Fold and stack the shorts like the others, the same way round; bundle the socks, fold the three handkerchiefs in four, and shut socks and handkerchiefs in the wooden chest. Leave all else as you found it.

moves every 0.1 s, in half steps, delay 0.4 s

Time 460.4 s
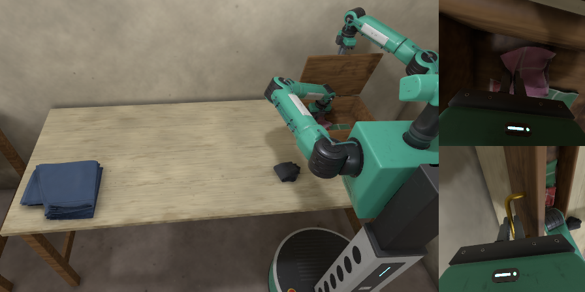C547 R662703590500600500512500401010e715661514 L644783562499599514599499513018e573693508

L495496498
L495496498501500502500
L497490497499500503500
L500480496501500502505
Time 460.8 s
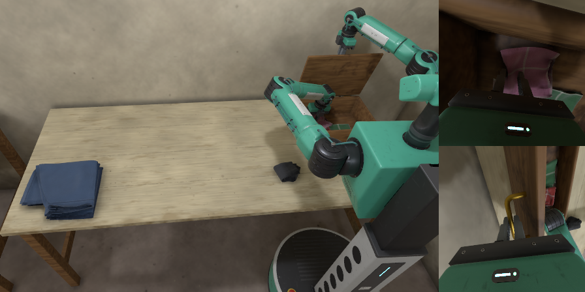C547 R662703590500600500512500401010e715661514 L642783562496599513599502513036e572692508

L503466497
L500454496500500500500e500476500
L500446496e497472499
L503446497e497470497
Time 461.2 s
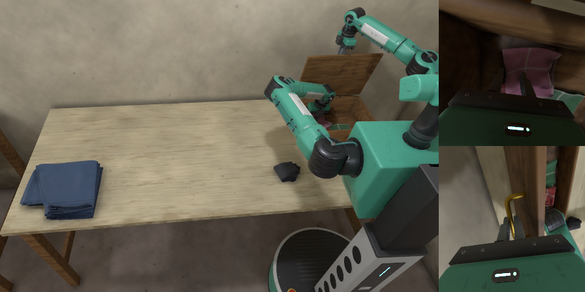C547 R662703590500600500512500401010e715661514 L641782562495599513599504513041e572691508

L503466497e502484499
L501486497
hold
hold
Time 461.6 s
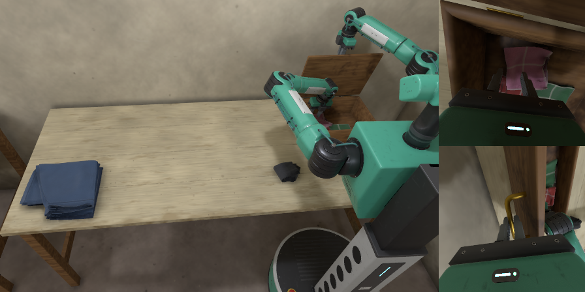C547 R662703590500600500512500401010e715661514 L641772561495599514599503513041e571686507

L501464487499498498504
L502432478497496497507
L498422473497496497500
L497430469497496497500
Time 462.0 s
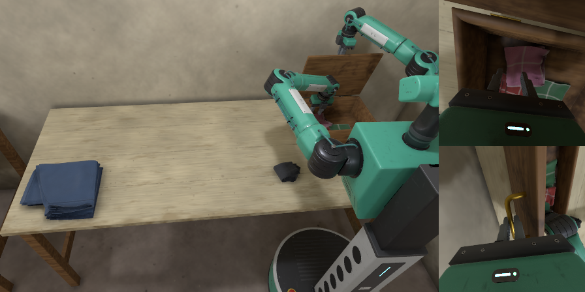C547 R662703590500600500512499401010e715661514 L641769561495599513599503513041e571683507

L495444465497496497500
L495456464499494496510
L487468460497484499500
L481476456496472500508
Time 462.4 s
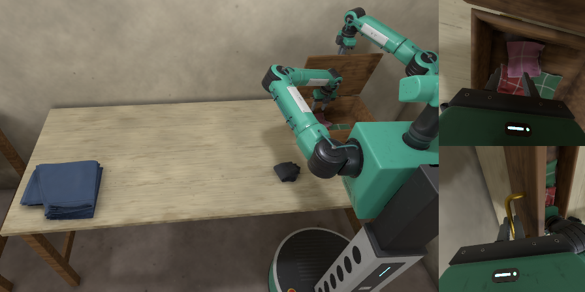C547 R662703590500600500512500401010e715661514 L641756557497599512599502515048e567677505

L473482451497468499500
L463484448497468499507
L456486442495468498500e454488475
L456488440495468498507e455484472
